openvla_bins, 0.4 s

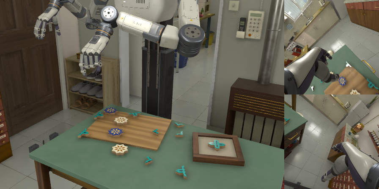R -471 -305 1498, -1 92 39, -54 32 -78, 96, tips 15 -12 123, 21 106 124, 4 106 125, -13 107 122, -28 104 102. L -197 -92 1139, -1 92 38, 57 -31 76, 40, tips 15 -8 124, 15 -83 125, 6 -44 74, -10 -41 66, -21 -39 60. Base. Camera 631, 1 -92 -39

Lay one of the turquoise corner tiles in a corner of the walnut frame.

128 128 128 128 128 128 255 128 128 128 128 128 128 128 128 128 128 128 128 128 128 128 192 167 134 129 135 131 50 128 118 128 128 135 128 128 128 128 128 128 128 128 128 128 128 128 128
